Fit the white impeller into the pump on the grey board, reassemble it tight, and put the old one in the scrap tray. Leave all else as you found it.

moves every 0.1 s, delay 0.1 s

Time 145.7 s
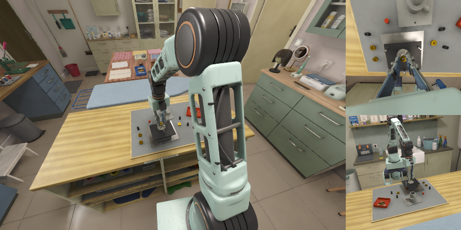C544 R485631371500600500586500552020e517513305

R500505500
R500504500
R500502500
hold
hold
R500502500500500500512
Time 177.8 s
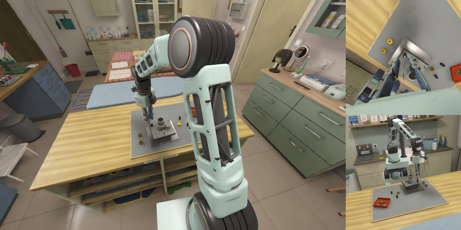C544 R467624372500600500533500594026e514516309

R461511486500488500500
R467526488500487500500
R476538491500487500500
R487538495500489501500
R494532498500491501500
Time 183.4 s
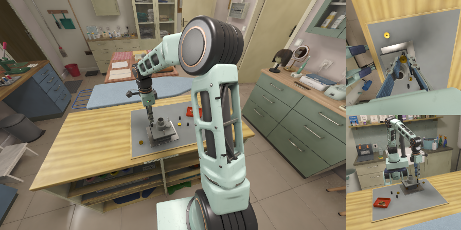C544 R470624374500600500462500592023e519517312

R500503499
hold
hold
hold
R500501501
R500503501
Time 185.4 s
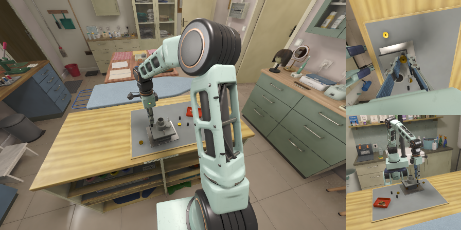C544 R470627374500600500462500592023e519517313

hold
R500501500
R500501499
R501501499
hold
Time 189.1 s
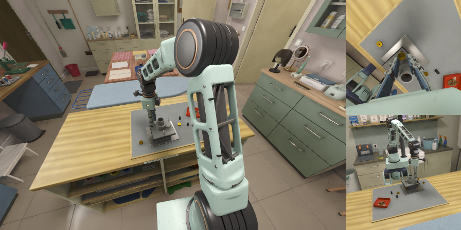C544 R472630374500600500513500599029e517517312

R483501504
R488501499
R496501495
R506500493
R513499495
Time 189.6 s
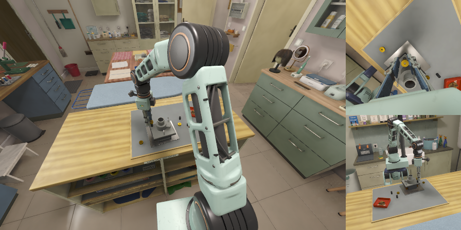C544 R467630373500600500513500599029e514518313

R518499496
R517499497
R512499501
R504500506
R494501507
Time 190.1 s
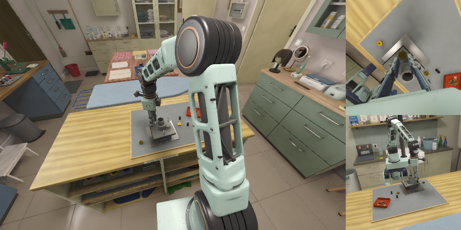C544 R474630373499600500513500599029e517516311

R486501504
R482501504
R482501504
R488501499
R496501495
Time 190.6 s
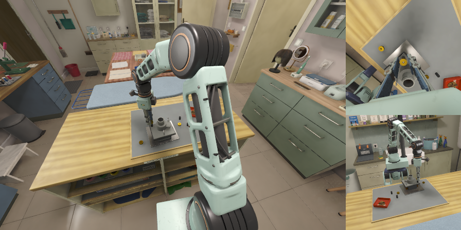C544 R467630374500600500513500599029e514519313

R506500493
R513499495
R518500496
R517500497
R512500501
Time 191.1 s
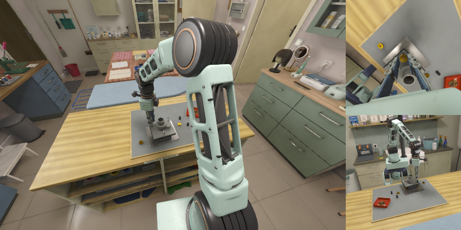C544 R472630373499600501513499599029e516517311

R505500506
R494500507
R486501503
R482501504
R483501504
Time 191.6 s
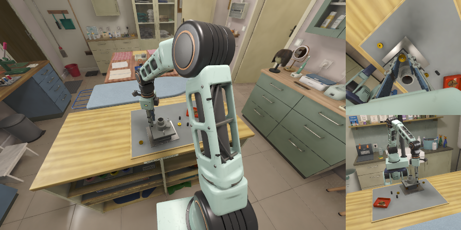C544 R470630374500600500513500599029e516518313

R488500499
R496500495
R506500494
R513500495
R518500495
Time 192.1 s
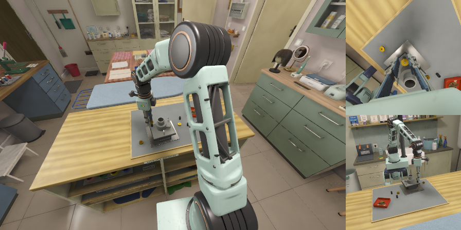C544 R468630373500600501513499599029e514518312

R517500497
R511500501
R505500505
R495500507
R486501504
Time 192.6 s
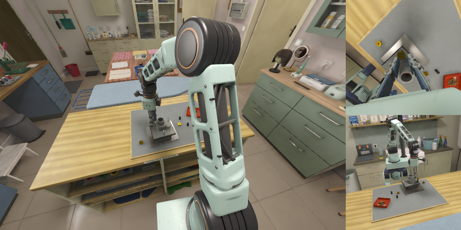C544 R474630374500600500513500599029e517516311

R481501504
R483501504
R489501500
R495500495
R505500494
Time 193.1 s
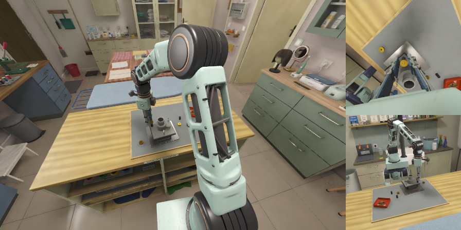C544 R467631374500600500513500599029e514518313

R513500495500500500500
R518500496
R518500495
R511500496
R504500498
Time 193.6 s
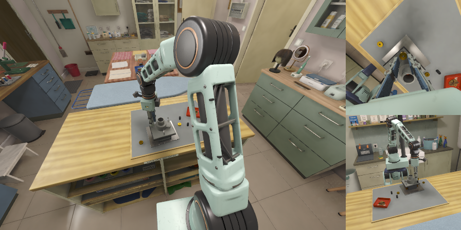C544 R473631372500600500513500599029e517516310

hold
hold
R500500503
R499500507
R493500507
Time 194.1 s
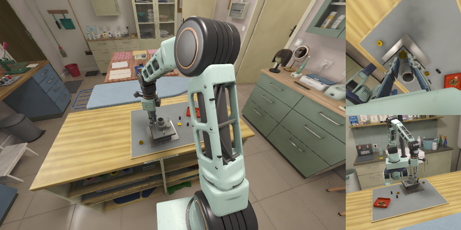C544 R473631373500600500513500599029e517516311

R486500504
R481500504
R483500504
R489500499
R496500494
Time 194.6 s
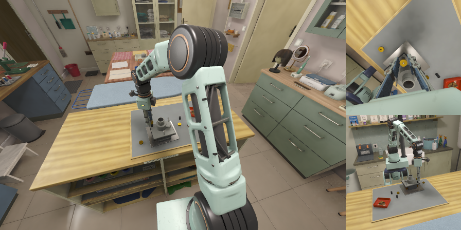C544 R467631375500600499513500599029e514519314

R506500493
R514499496
R519499495
R517500496
R511500501
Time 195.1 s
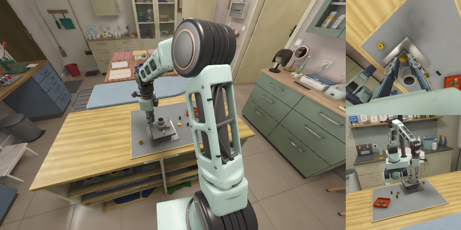C544 R471631373500600500513500599029e516517311

R505500505
R495500506
R487500504
R481500504
R483500503
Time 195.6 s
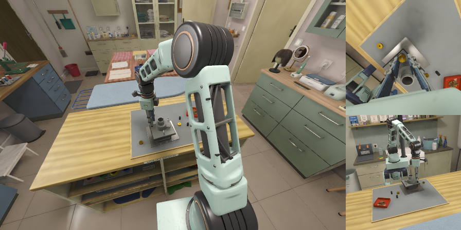C544 R470631374500600499513501599029e516518313

R491500499
R500500494
R506500493
R510500496
R512500496
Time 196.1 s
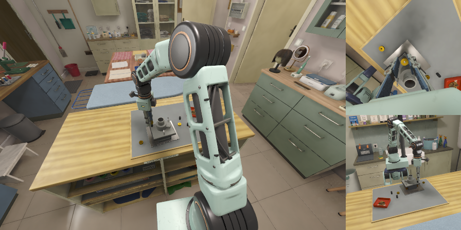C544 R468631373500600500513500599029e514518312

R512500497
R509500501
R503500505
R496500506
R491500504
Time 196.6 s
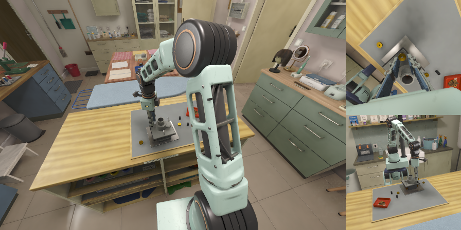C544 R472631374500600500513500599029e516517312

R488500503
R488500502
R491500499
R497500494
R504500494
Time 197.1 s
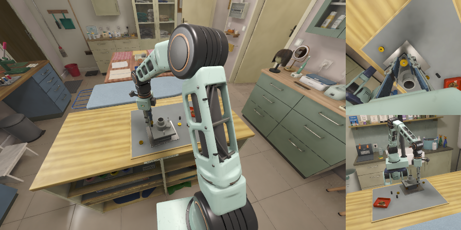C544 R467631374500600500513500599029e514519313

R509500496
R513500496
R512499497
R509499501
R504500505
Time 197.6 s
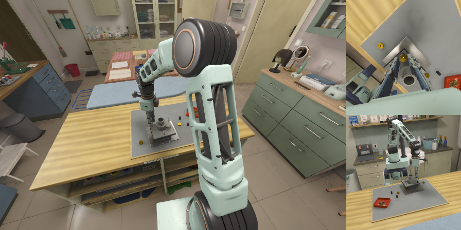C544 R472631373500600500513500599029e516517311

R497501506
R492501503
R492500500
R495500498500497500500
R499500498500478500500
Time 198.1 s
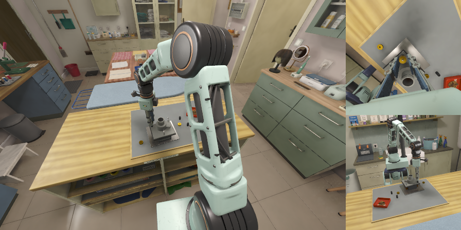C544 R470631374500600500513500599029e515518313

R501500499501458500500
R501500500501448500500
R500500500500450500500
R500500500500469500500
R500500500500489500500
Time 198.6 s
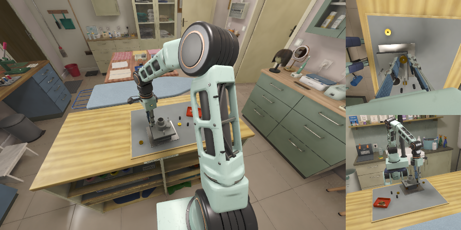C544 R470631374500600500441500581028e519519315

hold
hold
R500500500500501501485
R500500500
R500500500500500500500
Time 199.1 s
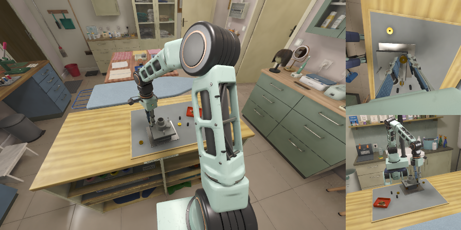C544 R470631374500600500438500579024e520519315

hold
hold
hold
R500500500500502500500
R500500500500514500500
